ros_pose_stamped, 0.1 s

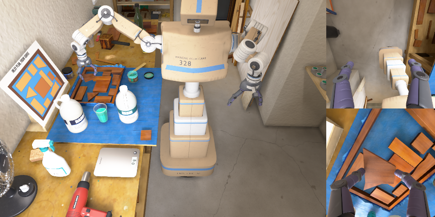R 22 -713 111, 0 0 -100, -52 85 0, 69, tips 0 -45 146, 0 41 147. L 470 199 284, 0 0 -100, 0 -100 0, 126, tips 0 75 146, 0 -74 147. Base. Camera 1243 -157 1056, -69 -3 -72, -2 100 -3
right_pose: {position: {x: 0.0221, y: -0.7133, z: 0.1110}, orientation: {x: -0.272, y: 0.962, z: 0.002, w: 0.000}}
right_gripper: {position: 0.0691}
right_thumb: {thumb_x: 0.0000, thumb_y: -0.0449, thumb_z: 0.1461}
right_index: {index_x: 0.0000, index_y: 0.0408, index_z: 0.1466}
left_pose: {position: {x: 0.4700, y: 0.1987, z: 0.2841}, orientation: {x: -1.000, y: 0.000, z: 0.002, w: 0.001}}
left_gripper: {position: 0.1261}
left_thumb: {thumb_x: 0.0000, thumb_y: 0.0745, thumb_z: 0.1460}
left_index: {index_x: 0.0000, index_y: -0.0741, index_z: 0.1465}
base: {forward: 0.0000, left: 0.0000, turn_left: 0.000}

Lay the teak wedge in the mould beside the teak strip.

right_pose: {position: {x: 0.0095, y: -0.7183, z: 0.1104}, orientation: {x: -0.161, y: 0.987, z: -0.002, w: 0.001}}
right_gripper: {position: 0.0545}
right_thumb: {thumb_x: 0.0000, thumb_y: -0.0274, thumb_z: 0.1441}
right_index: {index_x: 0.0000, index_y: 0.0168, index_z: 0.1423}
left_pose: {position: {x: 0.4702, y: 0.1988, z: 0.2843}, orientation: {x: -1.000, y: 0.001, z: 0.002, w: 0.001}}
base: {forward: 0.0000, left: 0.0001, turn_left: 0.000}
